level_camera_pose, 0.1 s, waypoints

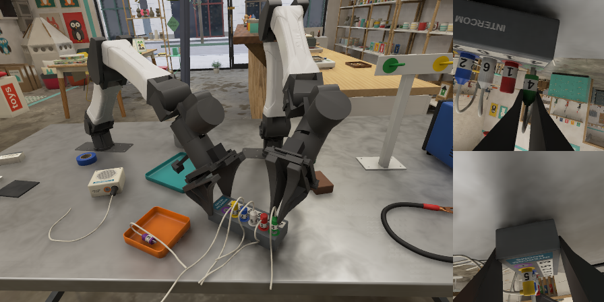R -35 357 441, 48 81 -35, 59 0 81, 60. L 78 320 352, -54 53 -65, 77 2 -63, 13. Camera 1188, -2 46 89, 100 4 0
R491589360548581465559500581060 L520580338446553435577502437013

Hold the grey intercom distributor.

R491589360548581465559500581049 L520580338446553435578501437003
